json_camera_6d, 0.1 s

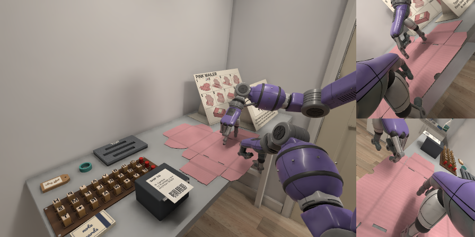R 237 90 847, 3 93 36, -70 28 -66, 57, tips 15 -2 125, 15 95 126, 6 44 74, -10 40 66. L 265 164 695, -6 86 51, 40 49 -78, 27, tips 17 -18 107, 16 -76 107, 6 -44 74, -10 -40 66. Base. Camera 449, 1 -92 -39
{"right": {"position": [0.237, 0.090, 0.847], "rotation": [0.717, 0.230, -0.658, -0.697, 0.279, -0.661], "gripper": 0.057, "thumb": [0.015, -0.002, 0.125], "index": [0.015, 0.095, 0.126], "middle": [0.006, 0.044, 0.074], "ring": [-0.010, 0.040, 0.066]}, "left": {"position": [0.265, 0.164, 0.695], "rotation": [0.915, -0.151, 0.373, 0.397, 0.486, -0.778], "gripper": 0.027, "thumb": [0.017, -0.018, 0.107], "index": [0.016, -0.076, 0.107], "middle": [0.006, -0.044, 0.074], "ring": [-0.010, -0.040, 0.066]}, "base": [0.000, 0.000, 0.000]}

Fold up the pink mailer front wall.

{"right": {"position": [0.240, 0.096, 0.850], "rotation": [0.720, 0.229, -0.655, -0.693, 0.280, -0.664], "gripper": 0.037, "thumb": [0.015, 0.007, 0.125], "index": [0.016, 0.086, 0.126], "middle": [0.006, 0.044, 0.072], "ring": [-0.010, 0.040, 0.065]}, "left": {"position": [0.265, 0.164, 0.695], "rotation": [0.915, -0.151, 0.373, 0.397, 0.486, -0.778], "gripper": 0.027, "thumb": [0.017, -0.018, 0.107], "index": [0.016, -0.076, 0.108], "middle": [0.006, -0.043, 0.075], "ring": [-0.010, -0.040, 0.066]}, "base": [0.000, 0.000, 0.000]}
